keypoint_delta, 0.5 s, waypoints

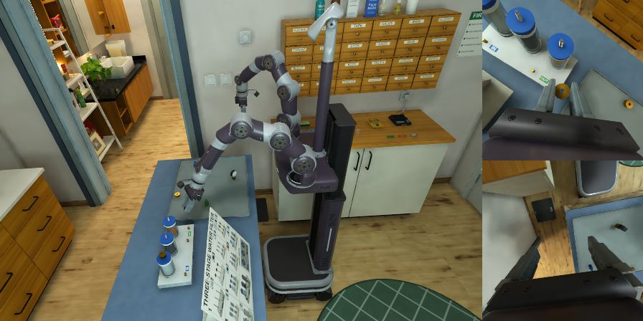R -35 816 1608, 0 100 0, 3 0 -100, 94. L -320 958 959, -47 85 -24, -47 -1 88, 29. Base. Camera 1111, -4 59 81, 100 6 0

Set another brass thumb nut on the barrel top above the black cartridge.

R500500500 L441458383508499473516499489 B500500500
